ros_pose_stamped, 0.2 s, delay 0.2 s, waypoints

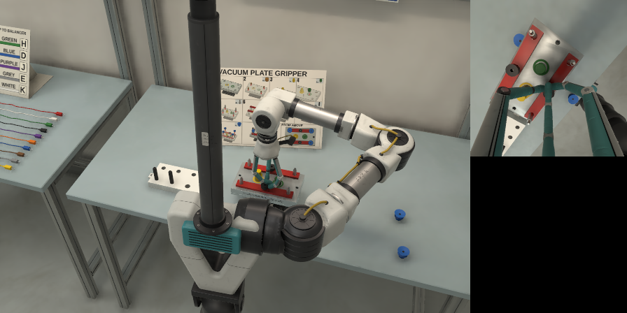R 400 -67 114, 0 0 -100, -100 2 0, 17, tips 0 -14 197, 13 2 199, 14 -9 193. Base. Camera -662 -225 1246, 71 17 -68, 22 -98 -2
pose: {position: {x: 0.4002, y: -0.0671, z: 0.1142}, orientation: {x: 0.700, y: -0.714, z: 0.001, w: 0.001}}
gripper: {position: 0.0169}
thumb: {thumb_x: 0.0000, thumb_y: -0.0141, thumb_z: 0.1974}
index: {index_x: 0.0133, index_y: 0.0021, index_z: 0.1986}
middle: {middle_x: 0.0144, middle_y: -0.0089, middle_z: 0.1927}
base: {forward: 0.0000, left: 0.0000, turn_left: 0.000}

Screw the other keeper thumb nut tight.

pose: {position: {x: 0.3990, y: -0.0647, z: 0.1133}, orientation: {x: 0.544, y: -0.839, z: 0.000, w: 0.001}}
gripper: {position: 0.0203}
thumb: {thumb_x: 0.0000, thumb_y: 0.0019, thumb_z: 0.1916}
index: {index_x: -0.0137, index_y: -0.0110, index_z: 0.1865}
middle: {middle_x: 0.0274, middle_y: -0.0156, middle_z: 0.1847}
base: {forward: 0.0000, left: -0.0001, turn_left: 0.000}
